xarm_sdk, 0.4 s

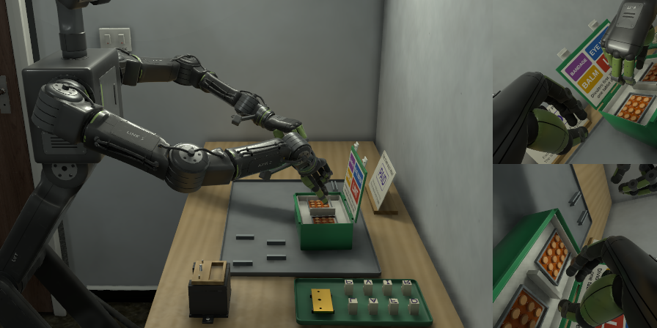R 663 0 114, 52 2 -86, -4 100 0, 31, tips 15 24 124, 24 70 125, 6 70 125, -10 40 66, -21 39 60. L 601 169 176, 42 -26 -87, -73 47 -50, 6, tips 15 -36 125, 24 -57 125, 6 -57 125, -10 -40 66, -22 -39 59. Base. Camera 517 -1499 778, -4 93 -35, 100 3 -2
right.set_servo_cartesian([662.7, 0.5, 114.3, -179.8, 31.0, -177.6])
right.set_gripper_position(278)
right.move_thumb(15.1, 23.6, 124.3)
right.move_index(23.6, 69.7, 125.0)
right.move_middle(6.0, 70.3, 125.4)
right.move_ring(-9.8, 40.1, 66.1)
right.move_little(-21.3, 39.4, 59.6)
left.set_servo_cartesian([600.6, 169.2, 175.5, -150.3, 0.5, -122.1])
left.set_gripper_position(53)
left.move_thumb(15.1, -36.1, 124.8)
left.move_index(23.8, -57.1, 125.4)
left.move_middle(6.3, -57.0, 125.3)
left.move_ring(-9.9, -40.2, 66.4)
left.move_little(-21.5, -39.1, 59.4)
base.move(0.0, 0.0, 0.0)

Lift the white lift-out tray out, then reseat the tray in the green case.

right.set_servo_cartesian([662.0, -0.2, 100.1, -179.7, 31.0, -178.1])
right.set_gripper_position(193)
right.move_thumb(15.1, 28.6, 124.3)
right.move_index(23.7, 66.8, 125.0)
right.move_middle(6.0, 65.3, 125.4)
right.move_ring(-9.8, 40.1, 66.2)
right.move_little(-21.0, 39.5, 59.7)
left.set_servo_cartesian([600.6, 169.3, 175.5, -150.3, 0.5, -122.1])
left.set_gripper_position(52)
left.move_thumb(14.8, -36.1, 124.8)
left.move_index(23.0, -56.6, 125.6)
left.move_middle(6.3, -57.2, 125.4)
left.move_ring(-9.9, -40.2, 66.5)
left.move_little(-21.3, -39.1, 59.2)
